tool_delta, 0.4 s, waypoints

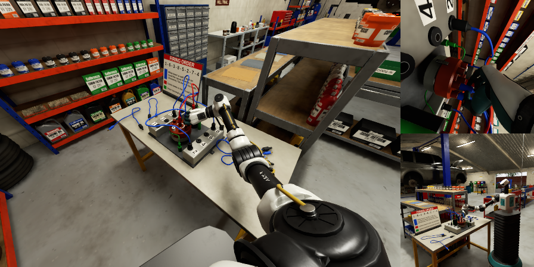R -72 497 641, -64 47 61, -70 -4 -71, 2, tips 16 34 106, 18 59 108, 6 45 63, -10 43 55, -22 42 50. Base. Head -30 42. Camera 651, 1 69 72, 100 -1 0

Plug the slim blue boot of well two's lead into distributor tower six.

R497500500500500500498t504520487i505479485m500500501r500500500l500500500 B500500500
